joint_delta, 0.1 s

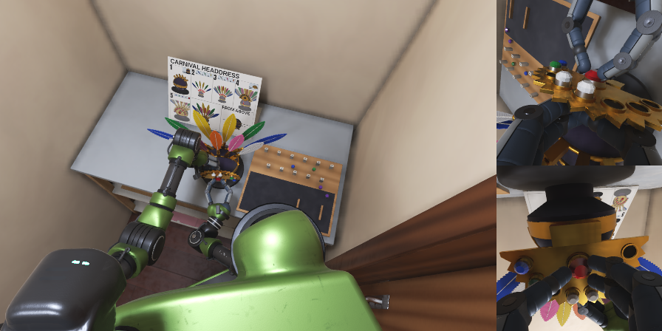R joints -35 -10 73 -91 -97 29, 479 -214 918, 94 -34 8, 34 94 -1, 17, tips 0 -17 146, 12 18 146, -12 16 146. L joints -39 37 57 -4 -97 -70, 525 -224 955, -20 -54 -82, 25 78 -57, 0, tips 0 1 139, 12 0 145, -12 0 144. Torso joints 723. Base. Camera 33 -152 2022, 39 -17 -91, -39 -92 0

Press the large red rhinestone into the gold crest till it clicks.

R500500500500500500493t500502500i500496500m500495500 L500499502500499499500t500489494i500512493m500511494 B500500500
